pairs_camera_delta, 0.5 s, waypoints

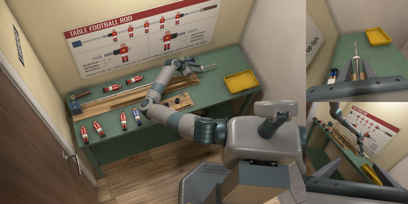R 607 92 1840, -73 -54 42, 55 -83 -11, 128. L 313 -221 2057, 77 4 64, 33 84 -44, 40. Base. Camera 1791, -1 -46 -89

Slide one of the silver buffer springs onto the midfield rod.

R: position x=+0 y=+0 z=+0 | L: position x=-41 y=+33 z=-58 rotation rx=-10.9 ry=-27.9 rz=+14.6 | base forward=+0 left=+0 turn_left=+0.0
